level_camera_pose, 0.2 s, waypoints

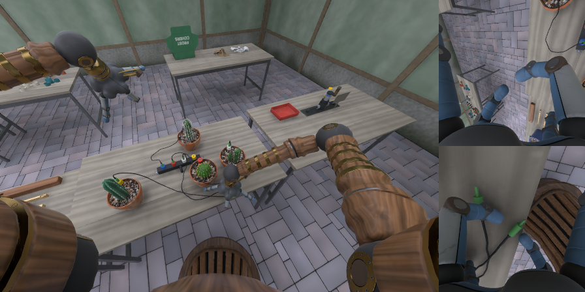R 57 884 329, 0 100 0, -21 0 -98, 47, tips 0 -34 163, 146 0 157, 0 33 163, -146 0 158. L -424 369 600, -17 81 56, 86 39 -31, 25, tips 0 22 163, 144 0 159, 0 -23 163, -140 0 163. Base. Camera 887, 0 77 63, 100 0 0
R514721332500600500479500402047t500500500i500500500m500500500r500500500 L394592400483581556586539469025t500500500i500500500m500500500r500500500 B500500500

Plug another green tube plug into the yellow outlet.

R514721333499600500477500403048t500501500 L394592400483581556586539469026i502500498r495500495
